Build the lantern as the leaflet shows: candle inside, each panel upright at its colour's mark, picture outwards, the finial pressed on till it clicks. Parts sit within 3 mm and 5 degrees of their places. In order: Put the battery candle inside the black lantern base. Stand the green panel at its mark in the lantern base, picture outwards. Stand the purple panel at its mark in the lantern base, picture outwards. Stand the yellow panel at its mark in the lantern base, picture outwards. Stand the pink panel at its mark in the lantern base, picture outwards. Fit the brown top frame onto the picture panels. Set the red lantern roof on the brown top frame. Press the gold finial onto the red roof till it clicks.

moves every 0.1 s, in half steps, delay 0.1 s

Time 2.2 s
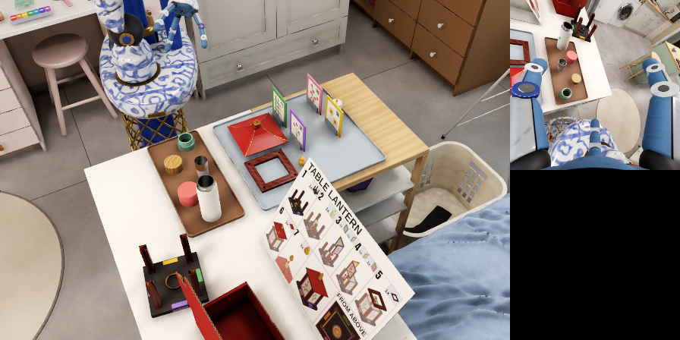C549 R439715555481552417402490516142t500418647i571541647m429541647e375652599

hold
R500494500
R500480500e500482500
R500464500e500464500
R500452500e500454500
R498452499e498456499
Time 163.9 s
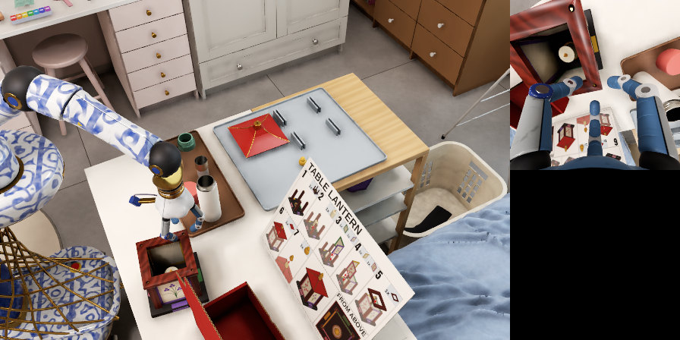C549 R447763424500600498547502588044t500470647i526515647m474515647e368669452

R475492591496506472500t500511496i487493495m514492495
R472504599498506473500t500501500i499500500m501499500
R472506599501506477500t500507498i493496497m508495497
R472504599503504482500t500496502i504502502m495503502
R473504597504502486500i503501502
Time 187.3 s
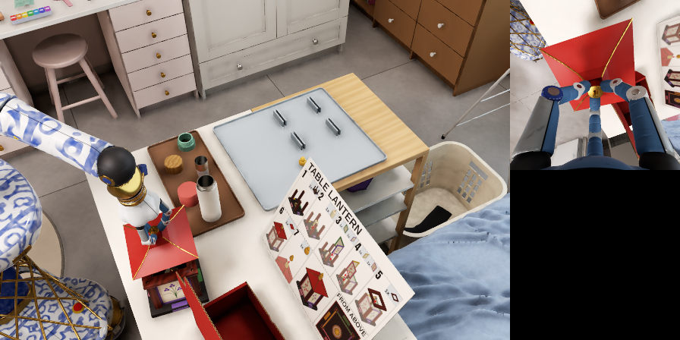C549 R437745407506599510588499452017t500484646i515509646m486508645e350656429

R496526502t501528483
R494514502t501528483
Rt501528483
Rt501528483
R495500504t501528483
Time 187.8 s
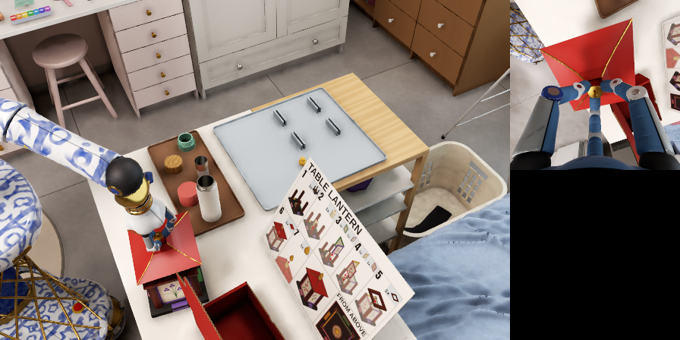C549 R437750407506599510587500451017t500484646i515509646m486508645e353660428

Rt501528483
Rt501528483
Rt501528483
Rt501528482
Rt501528483
R494500502t501528483
R493500503t501528483
Rt501528483
Rt501528483
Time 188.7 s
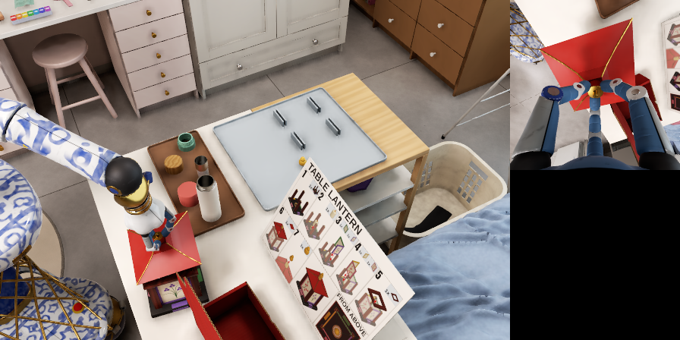C549 R437750407506599510587500451017t500484646i515509646m486508645e353659428

Rt501528483
Rt501528483
R498502501t501528483
R498504496t501528483
R500504494t501528483
R501504493t501528483
R501504493t501528483
R500506496t501528483
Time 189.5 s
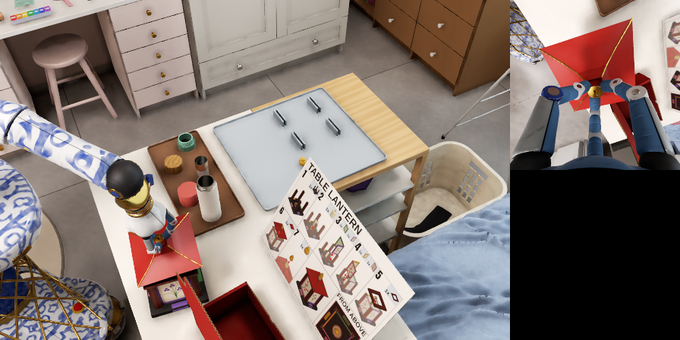C549 R438751406506599510587500451017t500484646i515509646m486508645e354660427

R497508499t501528483
R496508502t501528483m529480475
R496510502t501528483
R494508500t501528483
R492504497t501528483
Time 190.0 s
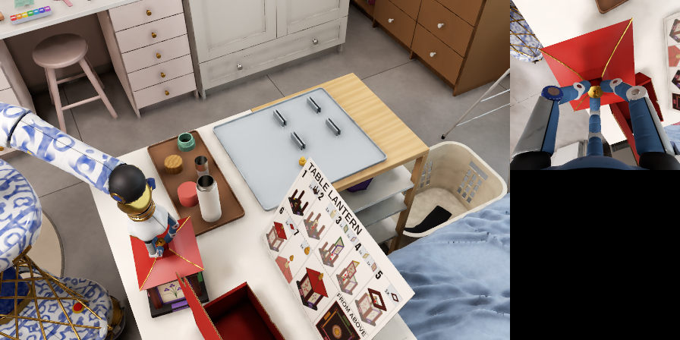C549 R438753405506599510587500452017t500484646i515509646m486508645e355662426

R491500495t502528483
R491500493t502528483
R493502494498500501500t502528483
R496504500496500502500t502528483
R497508503495500504500t502528483
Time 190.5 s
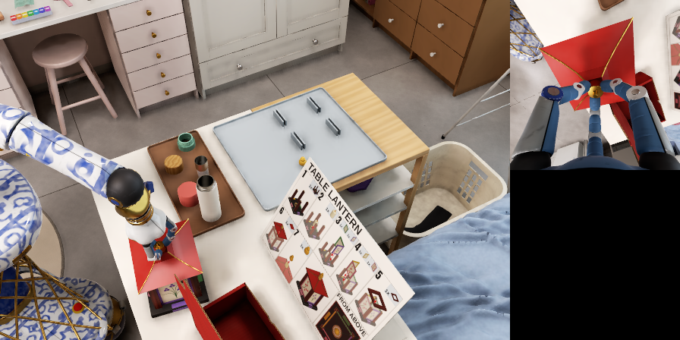C549 R437754403506599510587500452017t500484646i515509646m486508645e355661426

R499510507493500505500t502528483
R500510506491500506500t502528482
R501508508490502506500t502528482
R499508509491502506500t502528482m529481475
R499508507t502528482
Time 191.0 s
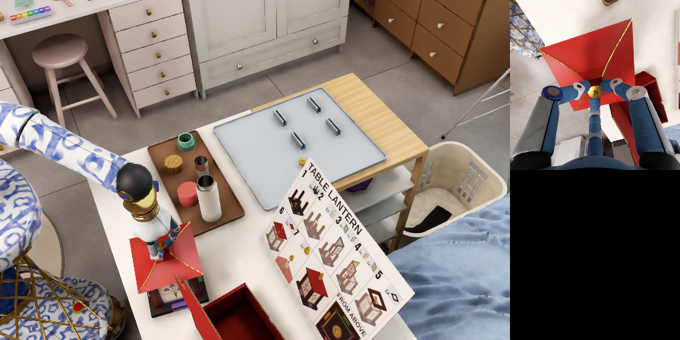C549 R438756404501600504587501451017t500484646i515509646m486508645e358664428

Rt502528482
R497506503t502528482
Rt502528483
R494500502t502528483
Rt502528483
Rt502528482
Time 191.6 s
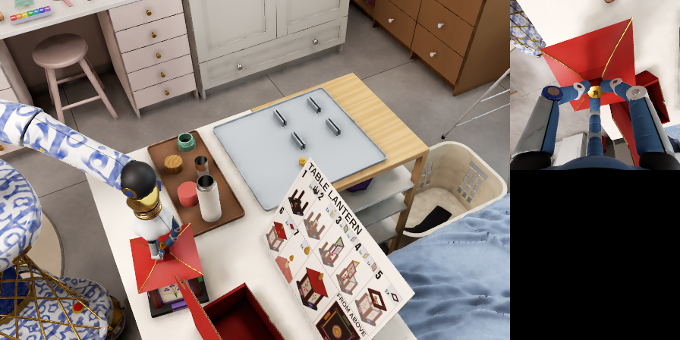C549 R438756405500600503587502451017t500484646i515509646m487508645e358665429

Rt502528482
R497500503t502528482i467478472
Rt502528483
R497502503t501520489i475484483m521485485
Rt500506497i492495496m507495496
Rt500499500i501500500m499500500
Rt500499500i501501500m499501500
Rt500499500i501501500m499501500
Rt500498500i502501500m499501500
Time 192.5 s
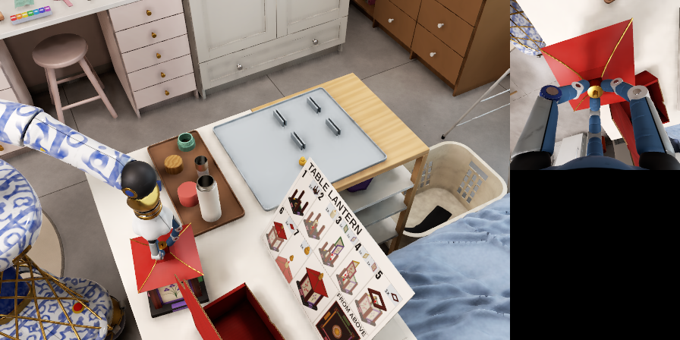C549 R439756405500600503587502451021t500482647i517510646m485509646e358665429

Rt500497500i503501500m498502500
Rt500497499
Ri501501500m498501500
Rt500499500
Rm498500500
Rt500499501i501500500m498501501
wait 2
R494476502
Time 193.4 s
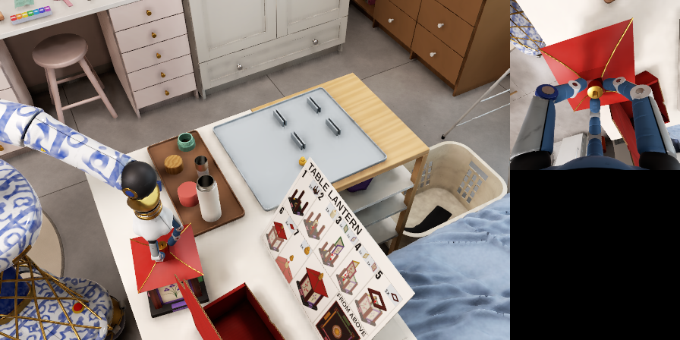C549 R439756405500600503587502451029t500477647i520511646m481511646e358665429

R492454501499500498500
R477444503498498490500
R462450502495498483500t500498500i502501500m498501500
R450472503493498473500
R441496503491498467500t500498500
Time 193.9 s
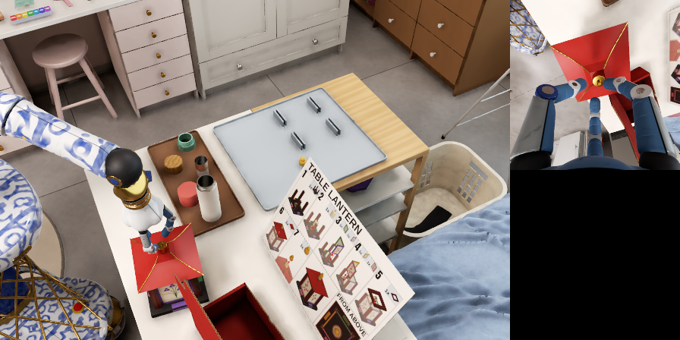C549 R435746405507600501588495452031t500477647i520511646m480512647e350656430

R438508502491498467500i501501500
R441510503492496469500
R454508504493498477500
R467506505494500485500
R482504503497500493500
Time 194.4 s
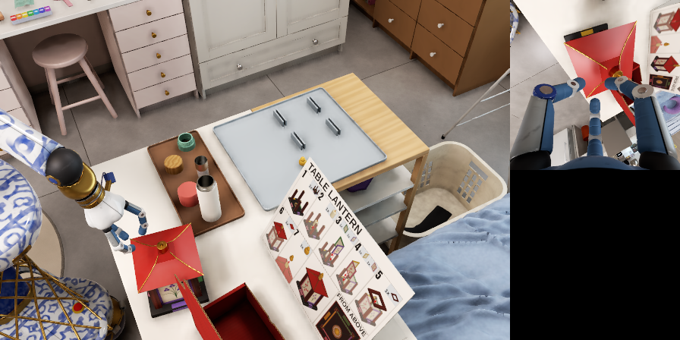C549 R422746405534594495583467456034t500475647i522513647m478513647e328643433

hold
hold
hold
B499501500
B495502499
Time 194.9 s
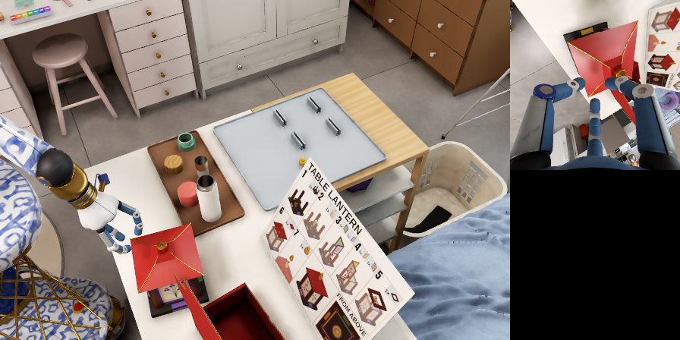C549 R420747405537593494582464456035t500475647i522513647m478513647e325642433

B489505497
B483508496
R496498506 B478512496
B473514495
B468517493
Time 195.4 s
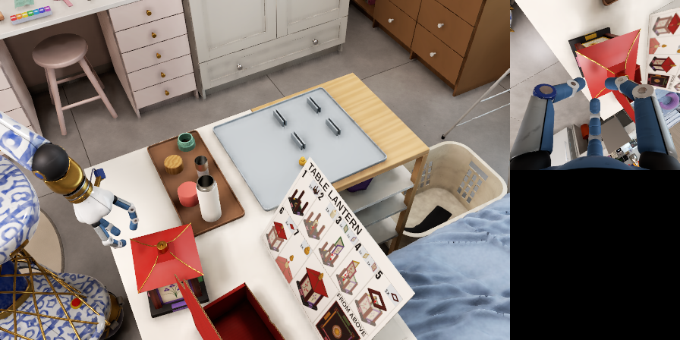C549 R416747410537593493582464455035t500475647i522513647m478513647e321642439

B464518492
B460520492
B457522491
B454524490
B452525490
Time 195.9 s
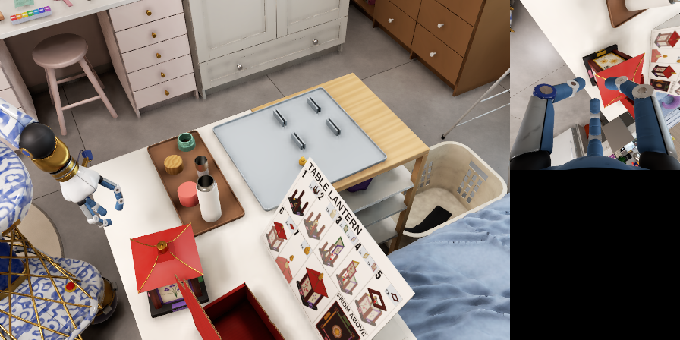C549 R404747425537593492581464453035t500475647i522513647m478513647e310642457

B451526490
B450526490
B450526490
B450526489
B449525486
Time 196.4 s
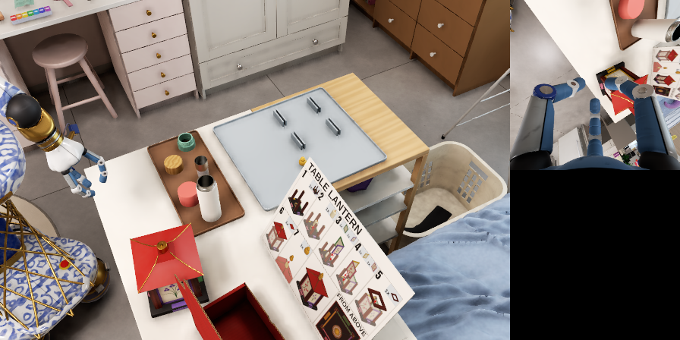C549 R391746450536593490579464451035t500475647i522513647m478513647e297642481

B452523489
B456521491
B460521493
B464519494
B468517494
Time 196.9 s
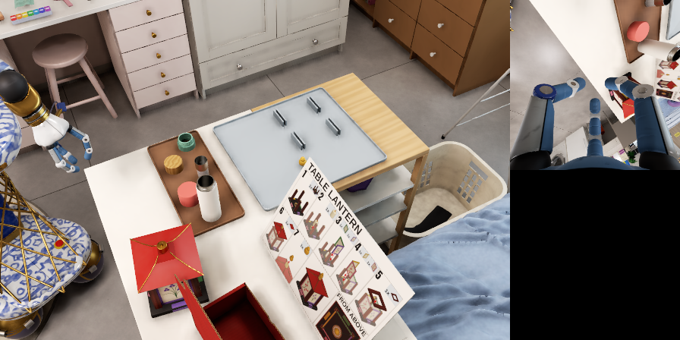C549 R376746468536593489577464447035t500475647i522513647m478513647e285643502

B473515495
B478512496
B483509497
B489506498
B494503498
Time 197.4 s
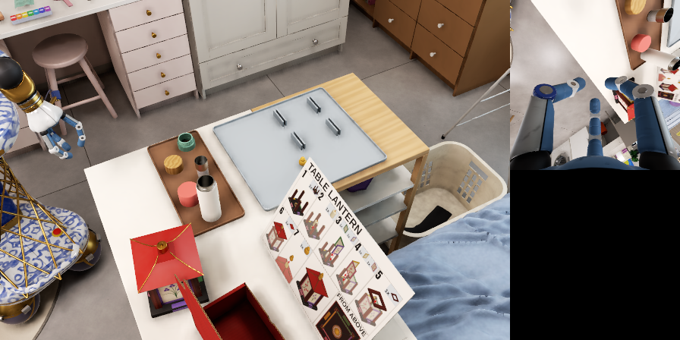C549 R369746479536593488576464446035t500475647i522513647m478513647e279643516

B498502499
B501504499
B503509497
B503514495
B504518494
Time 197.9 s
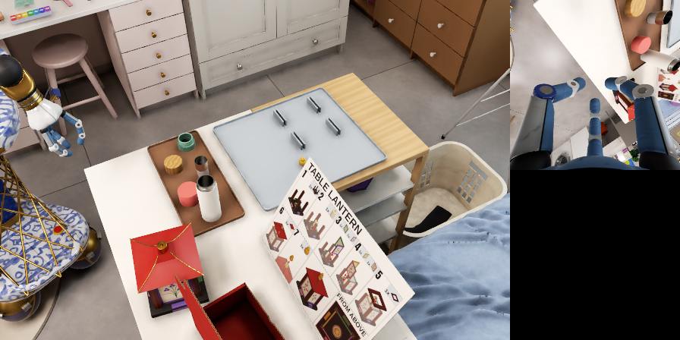C549 R369746481536593488575464445035t500475647i522513647m478513647e280643518

B505522493
B506526491
R496502498 B507531490
B508534489
B509538488
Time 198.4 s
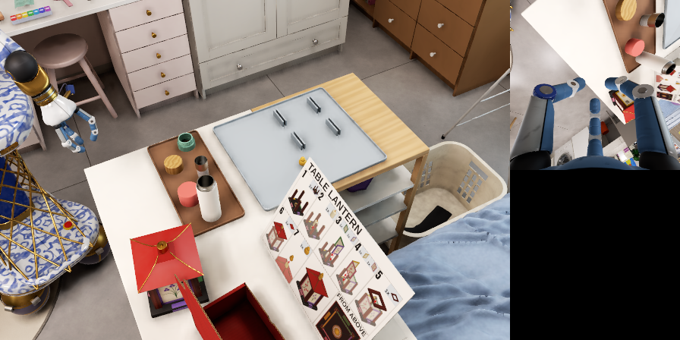C549 R378746485535593487574464443035t500475647i522513647m478513647e289643525

B510541486
B511545485
B512548484
B512551483
B513553482
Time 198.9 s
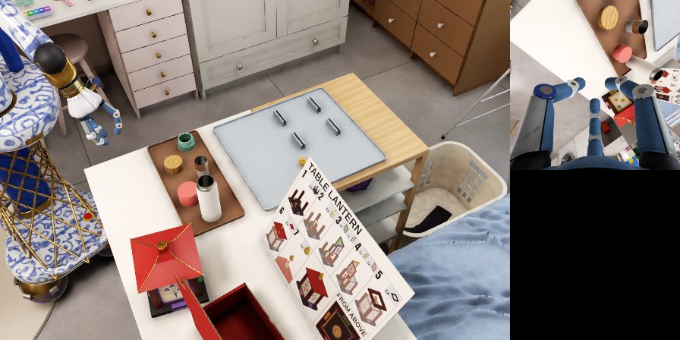C549 R394746491535593485571464439035t500475647i522513647m478513647e308643535

B512555482
B512555483
B517558481
B518562482
B514563480
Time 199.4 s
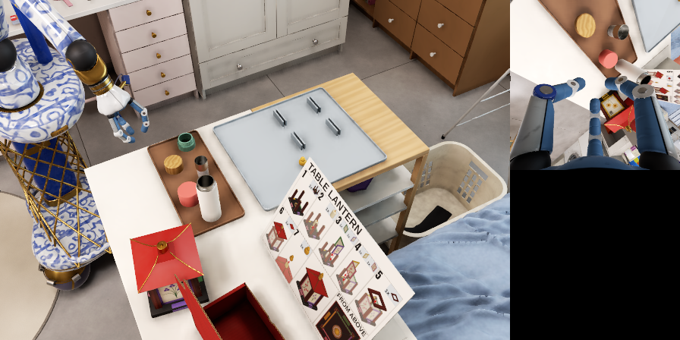C549 R414747495534593484566465434035t500475647i522513647m478513647e336644546

B514561478
B515560478
B515561479
B514561479
B514560480
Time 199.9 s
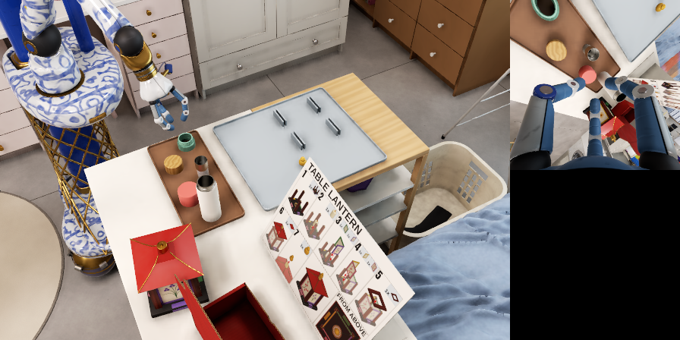C549 R440747503532593481561464430035t500475647i522513647m478513647e365645559

B514559480
B514557481
B513555481
B513554482
B512552483
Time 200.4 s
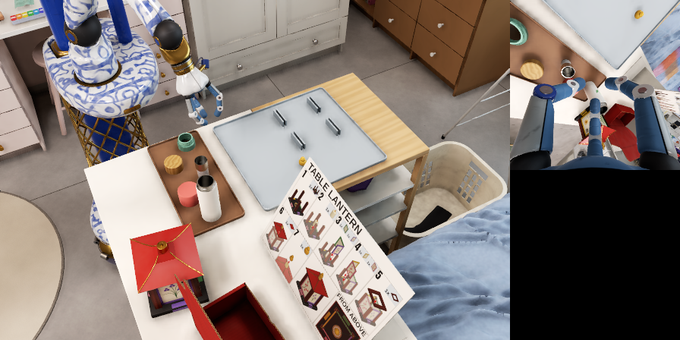C549 R463747507531593478556464425035t500475647i522513647m478513647e392645568

B512549484
B511546484
B510543486
B509540487
B509535488
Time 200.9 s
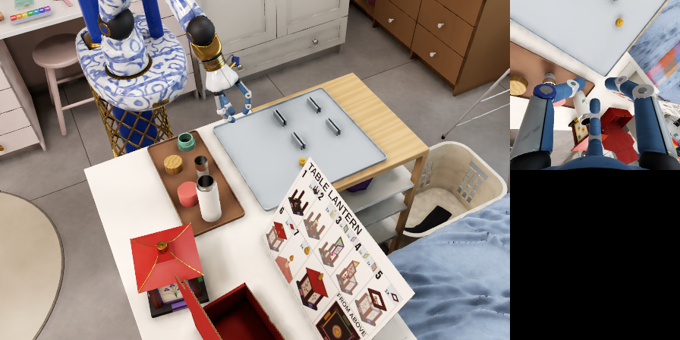C549 R482747508529593477551464422035t500475647i522513647m478513647e416645574

B508532489
B507528491
B505524492
B504519494
B503515495
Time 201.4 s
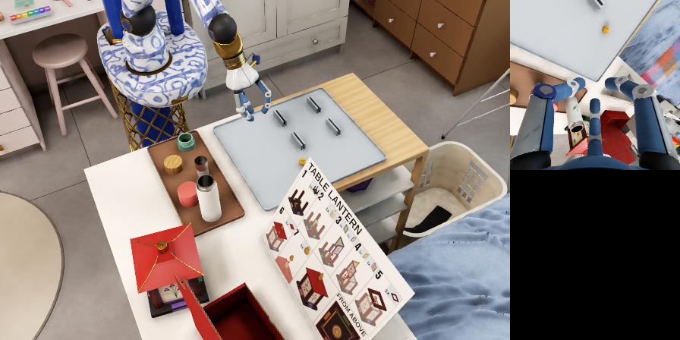C549 R495747509528593475549464420035t500475647i522513647m478513647e430645577

B503511496
B502506498
hold
hold
hold
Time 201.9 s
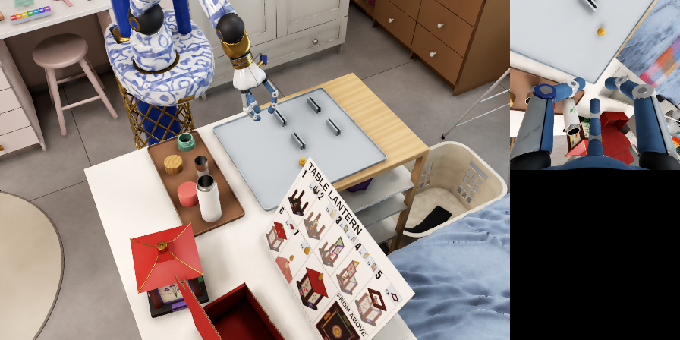C549 R498747509528593475548464420035t500475647i522513647m478513647e435645577

hold
hold
hold
R513516500502498504500
R530534500506494509500
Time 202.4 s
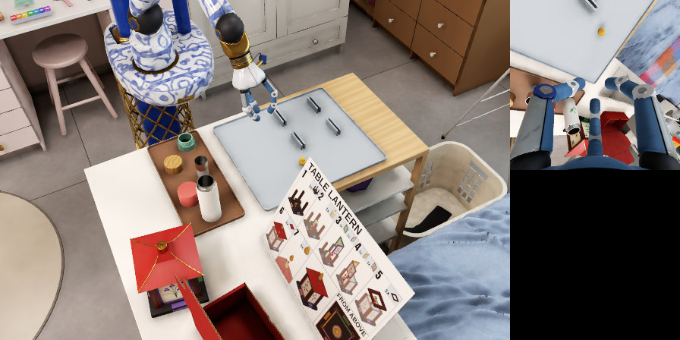C549 R498747509528593475548464420035t500475647i522513647m478513647e435645577

R547554500510492513500
R556566499511490516500
R562574501511490516500
R564576501512488517500
R564576501511488518500
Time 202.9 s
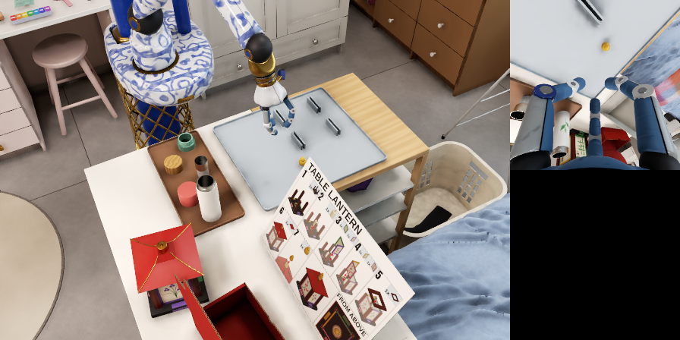C549 R511763509517598486558479421035t500475647i522513647m478513647e450655568

R563576499511488518500
R559570501511490516500
R550560500509492512500
R538544499507494508500
R526530499504496505500
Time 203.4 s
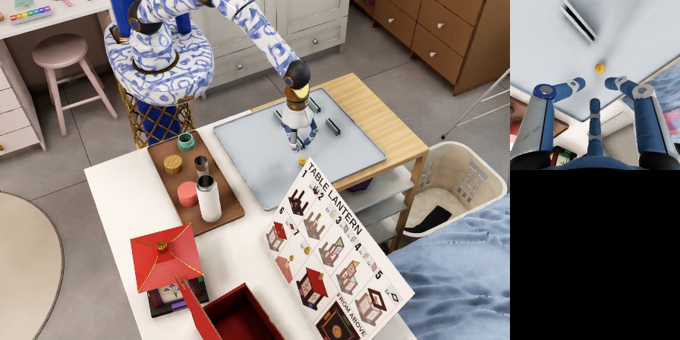C549 R526782510503600498567497426035t500475647i522513647m478513647e469678559

R513516500502498504500
R507506500
R503502500
hold
R500500500
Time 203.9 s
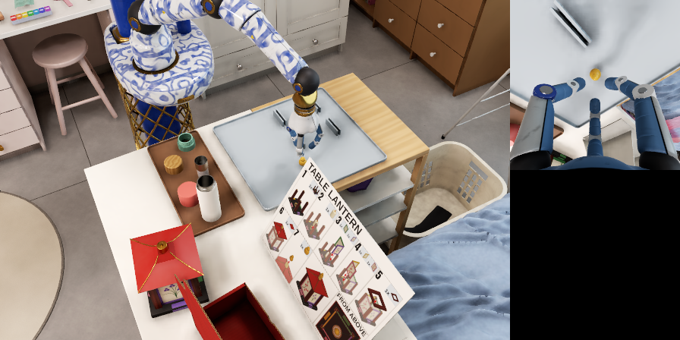C549 R529785510500600499568500427035t500475647i522513647m478513647e472686557

R500500500500498500500
hold
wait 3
R501498498
hold
R501498498
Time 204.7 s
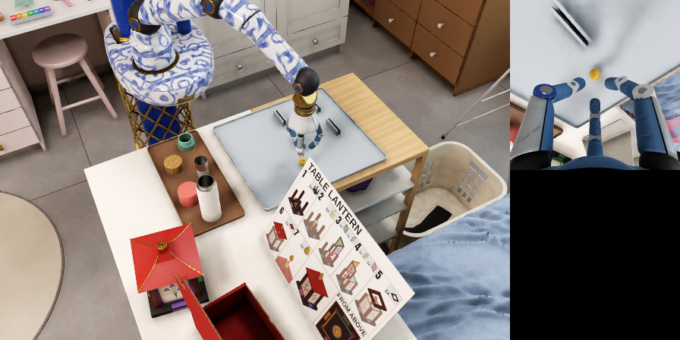C549 R529785509500600499569500427035t500475647i522513647m478513647e472686557

hold
hold
hold
R500516500
R500536497500502497500
R500550497
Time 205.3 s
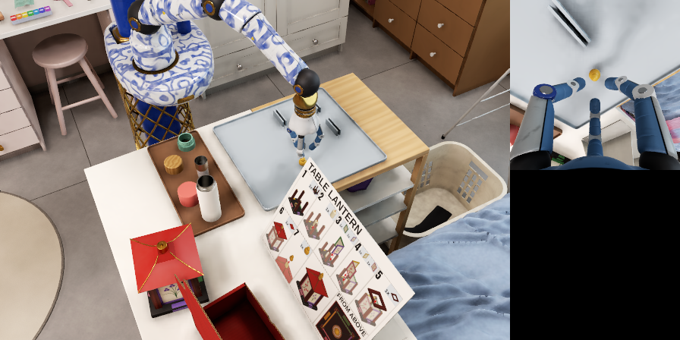C549 R529788509500600499568499427035t500475647i522513647m478513647e473687557

R500554500
R500546500
R500534500
R500518500
hold
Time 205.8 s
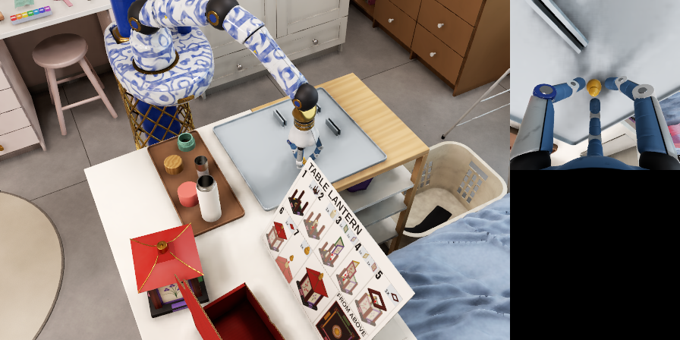C549 R529799509501600499568499427035t500475647i522513647m478513647e474694555

hold
Rt500504500i498499500m503498500
Rt500506500i496498500m505497500
hold
Rt500506500i496498500m505497500
Rt500506500i496497500m505497500
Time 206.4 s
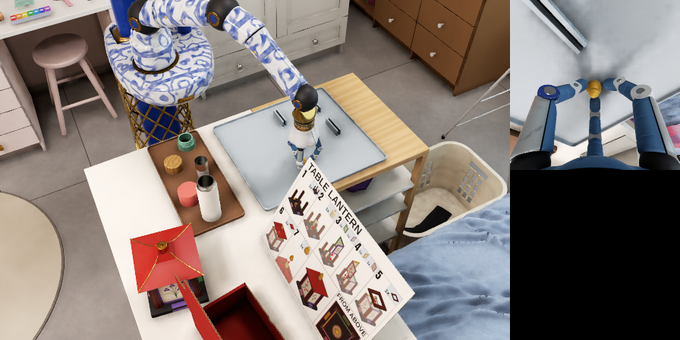C549 R529799509501600499568499427026t500480647i519511647m482510647e475694555

Rt500506500i496497500m505497500
Ri496497500m503498500
Rt500502499i499500500m502499499
Rt500507496i493496496m509495495
hold
